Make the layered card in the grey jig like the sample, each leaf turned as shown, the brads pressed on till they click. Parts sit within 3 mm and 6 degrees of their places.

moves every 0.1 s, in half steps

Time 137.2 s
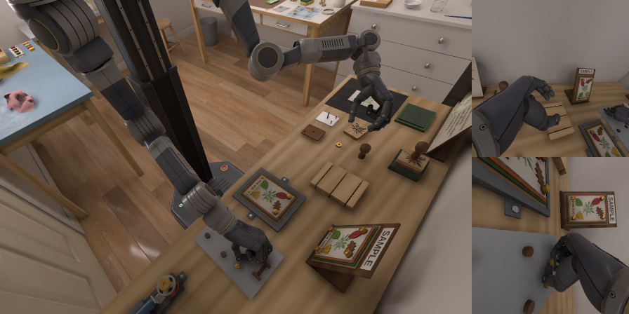C550 R497673299502584445600500504008t517531607i518563608m507543574r490540566l479539559e420618381 L578624375445560442427500569040t515480624i524426626m507425626r490460566l478461560e513593413

Ri501495500
Ri500495500
Rt500501500i500495500
Rt500502500i500495500
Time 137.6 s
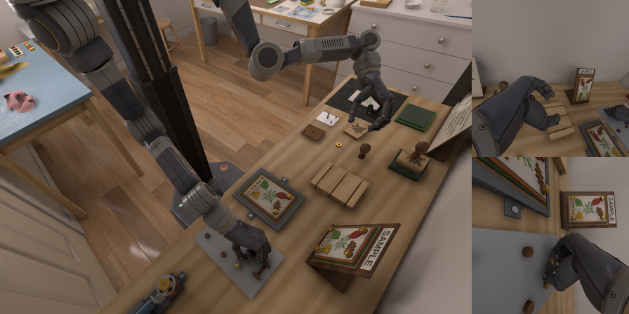C550 R497673299502584445600500504003t517533607i518558608m507543574r490540566l478539559e420618381 L578624375445560442427500569040t515480624i524426626m507425626r490460566l478461560e513593413

R498500500t500499499i500499499
Rt501502498i501497498m500500499r500500499
Rt501505497i501494497m500500497r500500497l501501498
Rt501507496i501493496
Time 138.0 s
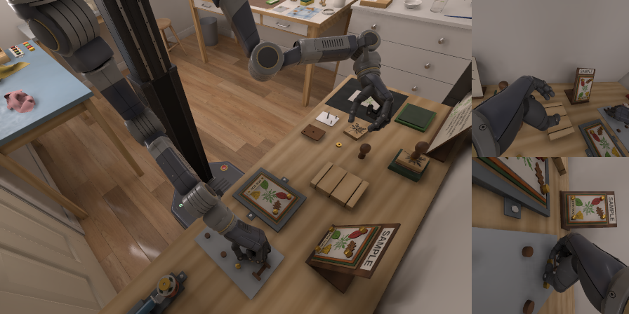C550 R497673298502584445600500504003t518533606i518558608m507543572r490540564l479539558e421617381 L578624375445560442427500569040t515480624i524426626m507425626r490460566l478461560e513593413

Rm500500497r500500497l501501497
Rt500507497i501493497m500500497r500500497
Rt500504498i501495498m500500497r500500497l500500498
Rm500500497r500500497l500500498
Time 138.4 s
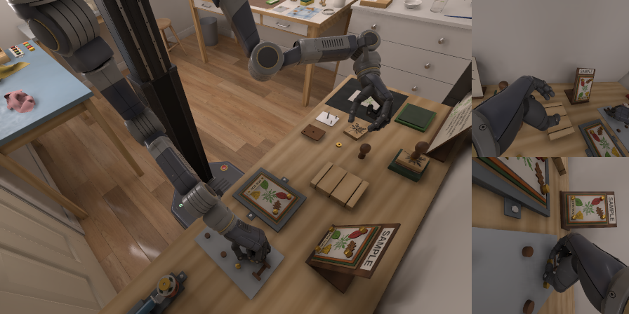C550 R497673299502584445600500504003t518533606i518558608m507544569r490540561l479540555e421617381 L578624375445560442427500569040t515480624i524426626m507425626r490460566l478461560e513593413

Rt500503498i501496498m500500497r500500497l500500498
R498494502t500504498i501495498m500500497r500501498l500501498
R498482502l500501498
R502470514t500503499m500501498r499501499
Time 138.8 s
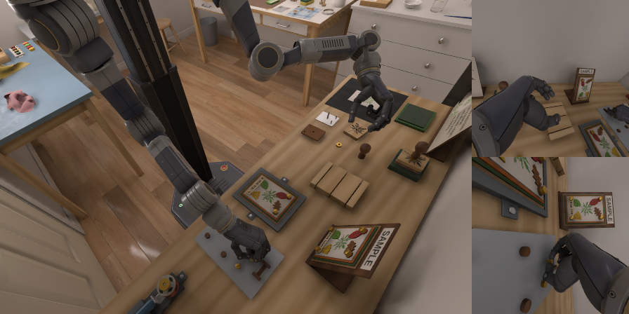C550 R497670299502584445600500504003t518533606i519558608m507544565r490541558l479541553e420618381 L578624375445560442427500569040t515480624i524426626m507425626r490460566l478461560e513593413

R505466538m500501499r499501499
R508468562t500503498
R510468582m500500501r500501500
R511476594
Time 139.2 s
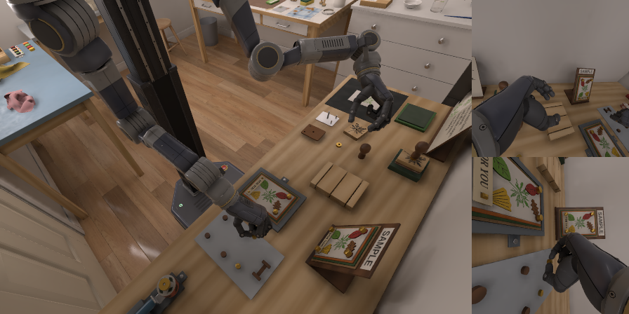C550 R500663314502584445600500504003t518533607i519557608m507544565r490542558l479541552e413619385 L578624375445560442427500569040t515480624i524426626m507425626r490460566l478461560e513593413

R513488600
R513496600500500500500
R513500600t501504498m500500499
R513500602t500504498
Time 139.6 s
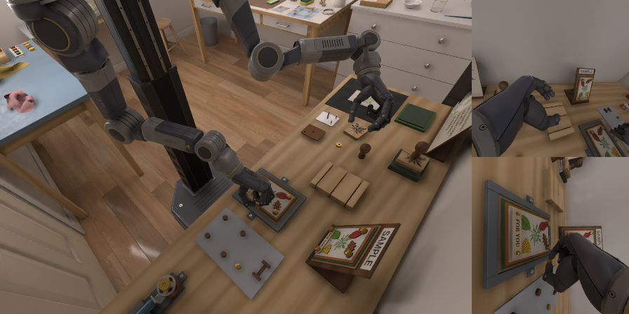C550 R503663336502583445600500504003t518533607i519557608m507544565r490542558l479541552e403619386 L578624375445560442427500569040t515480624i524426626m507425626r490460566l478461560e513593413

R515498602
R513504598t500505498i501495497r500501499
R511512592t500506497i501494496m500500499l500501499
R508516574i501493496r500501498
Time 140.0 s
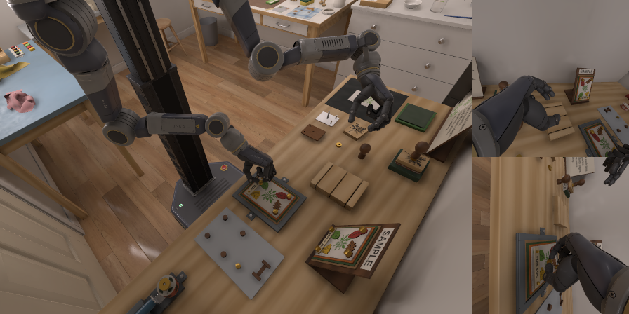C550 R506664357502583445600500504003t518533607i519557608m507544564r490543557l478542552e401619384 L578624375445560442427500569040t515480624i524426626m507425626r490460566l478461560e513593413

R507512550t500507496m500501499
R503508528
R498504512t500504498i501496498
R498500504m500500501r500500501
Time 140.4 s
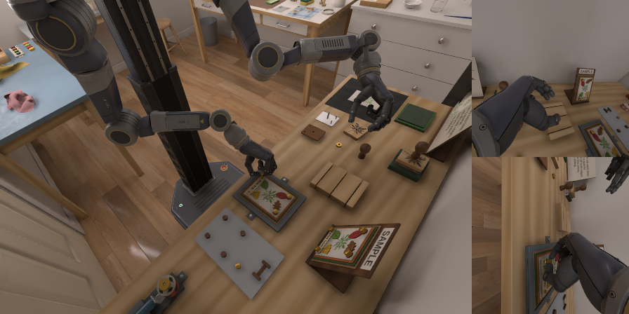C550 R507666362502583445600500504003t517533607i519557608m507545563r490543556l478542551e402619384 L578624375445560442427500569040t515480624i524426626m507425626r490460566l478461560e513593413

Rm500499501l500499501
Rm500499501r500499501
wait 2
R498502500
R498506502
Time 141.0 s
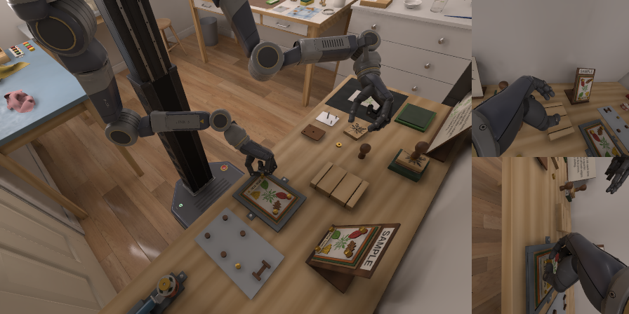C550 R507666362502584445600500504003t517533607i519557608m507544564r490542557l478541552e402619384 L578624375445560442427500569040t515480624i524426626m507425626r490460566l478461560e513593413

R498508502
R498506500
R498506500
R498504500
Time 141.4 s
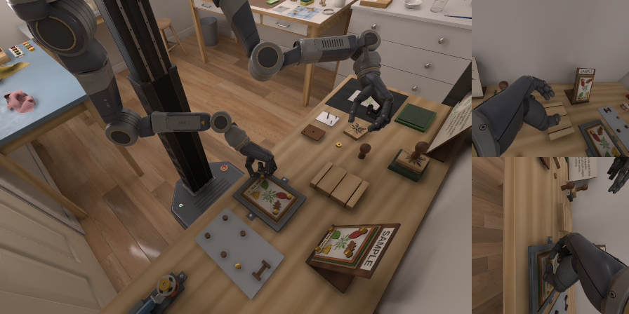C550 R507668362502584445600500504003t517533607i519557608m507544564r490542557l478541552e402619384 L578624375445560442427500569040t515480624i524426626m507425626r490460566l478461560e513593413

hold
Rt500503498i500497498m500500501
Rt500501499i500499499m500500501
Rt500499500i500501500m500500499
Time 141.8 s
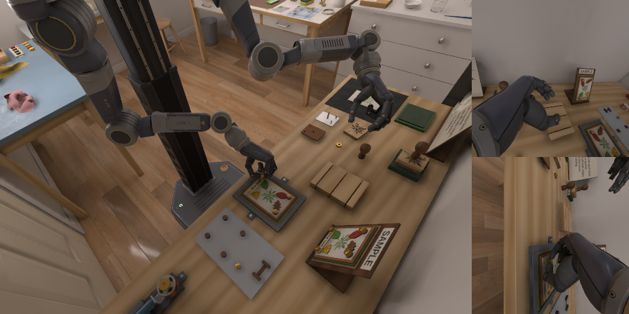C550 R507668362502584445600500504003t517533607i518558608m507544565r490542557l478541552e402619384 L578624375445560442427500569040t515480624i524426626m507425626r490460566l478461560e513593413

R498500500t500497500i500502500m500500499
Rt500496500i500504500
Rt500495500i499507500m500500502r500499502l500500501
Rt500498500m500499506r500499504l501499504
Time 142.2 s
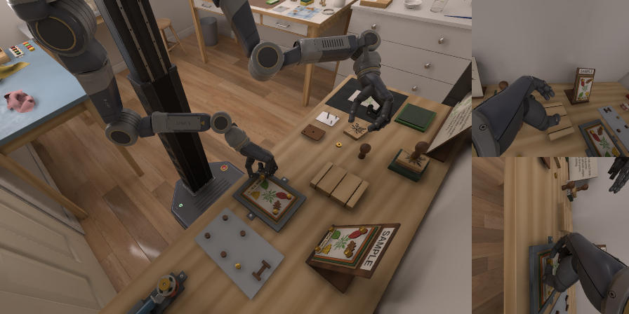C550 R507668362502584445600500504009t517529606i518562608m507544564r490542558l478541552e402619384 L578624375445560442427500569040t515480624i524426626m507425626r490460566l478461560e513593413

Rm500499507l500499503
Rm499500506r500500504l500500503
Rm499500504r500501503l500500503
Rr500500502l501500502
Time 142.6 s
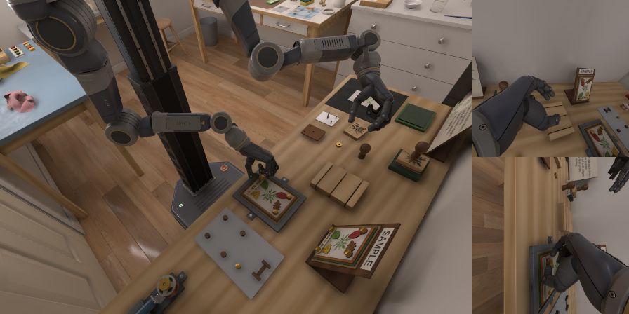C550 R507668362502584445600500504011t517529607i517566608m506543572r490541563l478540557e402619384 L578624375445560442427500569040t515480624i524426626m507425626r490460566l478461560e513593413

Rm500500502r500500502l500500502
Rl500500501
R498496500r500499501
R498484500r500499501
R496472494500498500500l501499501
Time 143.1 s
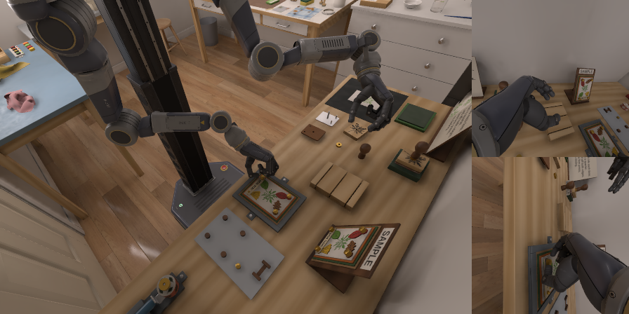C550 R507667362502584445600500504011t517529607i517566608m506543574r490541565l478540559e402619384 L578624375445560442427500569040t515480624i524426626m507425626r490460566l478461560e513593413

R485476466500492500500
R476486435500486500500
R470492415500482500500
R465494405500478500500
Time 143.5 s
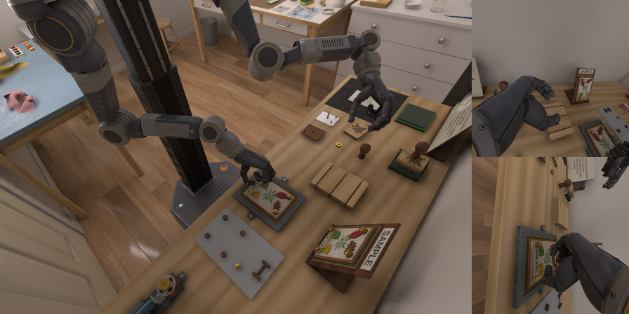C550 R503663350507584446599500513011t517529606i517566608m506543574r490540566l479539559e397618385 L578624376445560442427500569040t515480624i524426626m507425626r490460566l478461560e513593413

R463496401500476500500
R465498401500478498500
R467500403500478498500
R467500403500476500500
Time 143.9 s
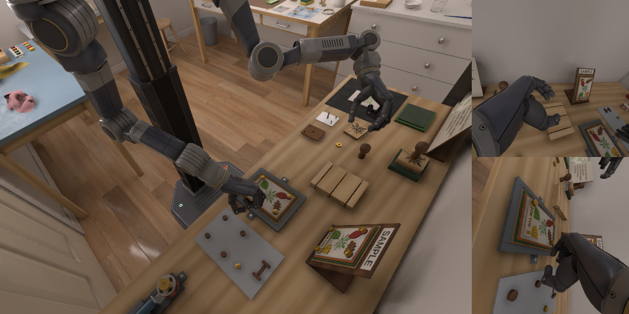C550 R496663328516584448596499529011t517529607i517566608m506543574r490540566l479539559e399618387 L578624375445560442427500569040t515480624i524426626m507425626r490460566l478461560e513593413

R467500403500476500500
R467500405498476500500e600498487
R469510411498476500500
R474520425500480500500
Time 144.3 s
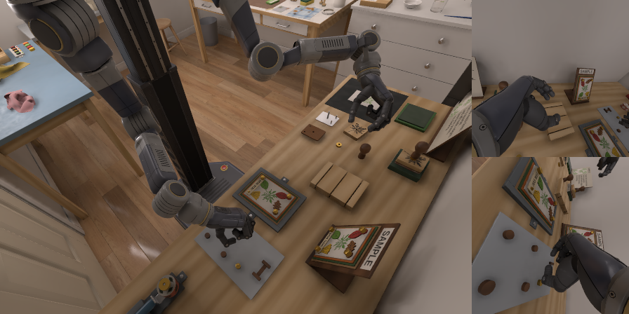C550 R489664307526584452589499546011t517529607i517566608m506543574r490540566l479539559e419618384 L578624375445560442427500569040t515480624i524426626m507425626r490460566l478461560e513593413

R478518441498486500500
R487512464498492500500
R492506484500496502500
R494502496
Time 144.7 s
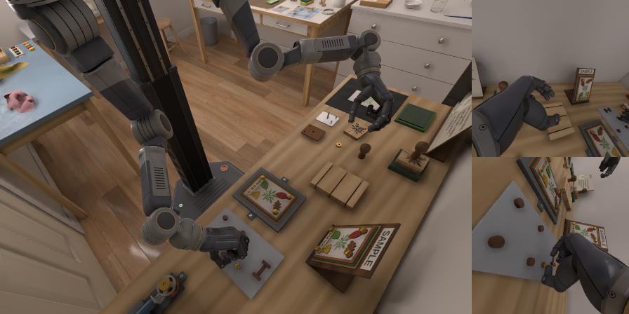C550 R486667297529584454585499553011t517529607i517566608m506543574r490540566l479539559e428615376 L578624375445560442427500569040t515480624i524426626m507425626r490460566l478461560e513593413

hold
hold
hold
R504510494498500500500
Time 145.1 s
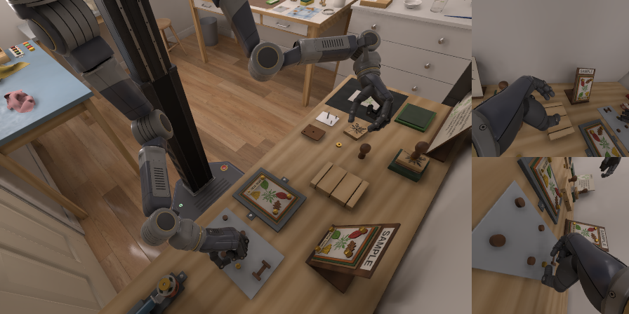C550 R486668297529584454585500553011t517529607i517566608m506543574r490540566l479539559e428615376 L578624375445560442427500569040t515480624i524426626m507425626r490460566l478461560e513593413

R508522488
R508524486
R506518490
R502510496
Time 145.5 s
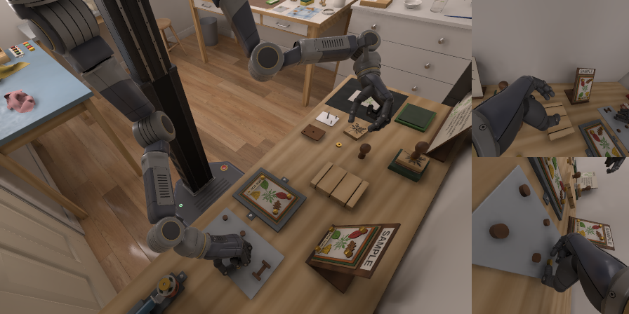C550 R487673294529584454585500553011t517529607i517566608m506543574r490540566l479539559e431614373 L578624375445560442427500569040t515480624i524426626m507425626r490460566l478461560e513593413

hold
R498500500
Rt500504500i500496500
Rt500505500i501495500
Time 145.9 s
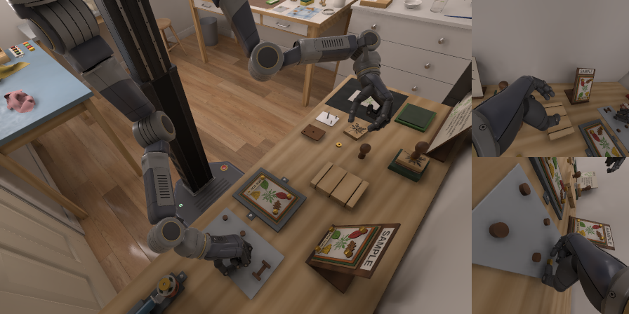C550 R487673294529584453585500553008t517531606i518564608m506543574r490540566l479539559e431614373 L578624375445560442427500569040t515480624i524426626m507425626r490460566l478461560e513593413

Ri501495500
Ri501495500
R498500502t500501500i500495500
Rt500501500i500495500
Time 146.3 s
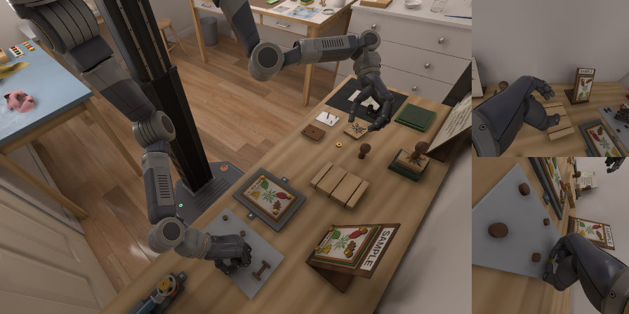C550 R488673294529584454585500553003t517534607i518559608m506543574r490540566l479539559e431614373 L578624375445560442427500569040t515480624i524426626m507425626r490460566l478461560e513593413

Rt500503500i500495500
Rt500500499i500498499
Rt501503497i501496497m500500498r500500498l500500498
Rt501507495i501493495m500500497r500500497
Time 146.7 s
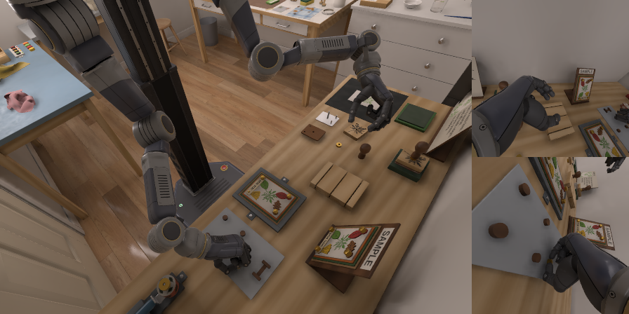C550 R488673294529584454585500553002t518533606i518558608m506543573r490540565l479539558e431614373 L578624375445560442427500569040t515480624i524426626m507425626r490460566l478461560e513593413

Rm500500497l501500497
Rt501508497i502492497m500500497r500500497
Rm500500497r500500497l501501498
Rt500507497i501493497m500500497r500500497l500500498
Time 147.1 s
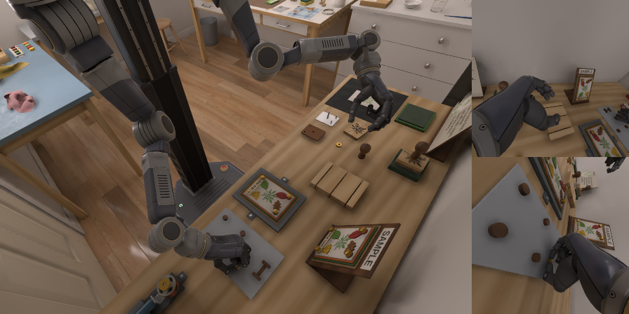C550 R488672294529584453585500553002t518534606i519558608m506543569r490540561l479540555e431614373 L578624375445560442427500569040t515480624i524426626m507425626r490460566l478461560e513593413

Ri501492495m500500497r500500497l500500498
R498500502t501508496i501492496m500500497l500500498
R498488502m500500497r500501497l500501498
R498476508m500500497l500501498
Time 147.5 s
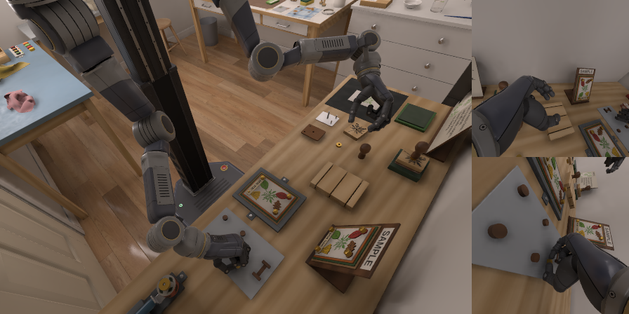C550 R487671295529584454585500553002t518534606i519558608m506543565r491541558l479540553e431614373 L578624375445560442427500569040t515480624i524426626m507425626r490460566l478461560e513593413

R503464528t500505497i500494497m500501498
R507460552t500503498i500496498r499501499l500501499
R510466576r499502500l500501500
R513474594t500504498
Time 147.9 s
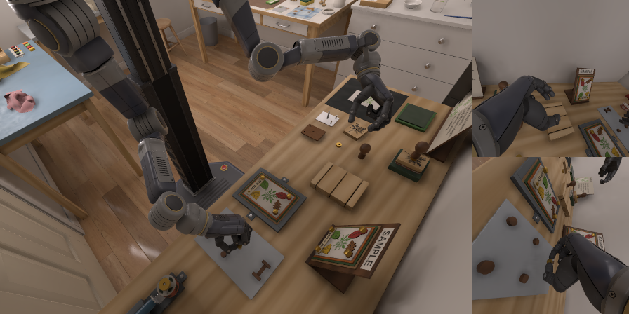C550 R490664308529584453585500553003t518534606i518558608m506544564r490542557l478541552e423617382 L578624375445560442427500569040t515480624i524426626m507425626r490460566l478461560e513593413

R513484602t500505498i501495497r500501500
R515494606t500506497i501494496l500500499
R515500606i501493496m500501499r500501499
R513502604t500504498i501495497
